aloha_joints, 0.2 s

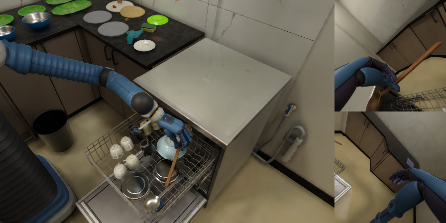R joints 91 21 -61 114 58 -114 76, 632 40 925, 0 0 -100, 100 0 0, 116, tips 15 -27 139, 23 111 142, 6 111 142, -11 112 137. L joints 28 53 -8 105 25 -68 39, 780 598 665, 32 10 -94, -88 -35 -33, 10, tips 14 -28 144, 23 -54 142, 5 -53 143, -11 -53 137. Torso joints 300. Camera 1114 179 1439, -47 49 -73, 72 70 1
[0.483, 0.930, -0.140, 1.828, 0.443, -1.194, 0.686, 0.09, 0.014, -0.028, 0.144, 0.023, -0.054, 0.142, 0.005, -0.053, 0.143, -0.011, -0.053, 0.137, 1.589, 0.369, -1.057, 1.997, 1.007, -1.982, 1.334, 1.00, 0.015, -0.027, 0.139, 0.023, 0.111, 0.142, 0.006, 0.111, 0.142, -0.011, 0.112, 0.137, 0.300]

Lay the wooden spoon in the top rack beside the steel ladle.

[0.395, 0.938, -0.141, 1.781, 0.513, -0.996, 0.578, 0.00, 0.014, -0.043, 0.143, 0.021, -0.043, 0.138, 0.005, -0.049, 0.141, -0.010, -0.049, 0.136, 1.589, 0.370, -1.056, 1.996, 1.008, -1.982, 1.333, 1.00, 0.015, -0.027, 0.139, 0.023, 0.111, 0.142, 0.006, 0.111, 0.142, -0.011, 0.111, 0.137, 0.300]
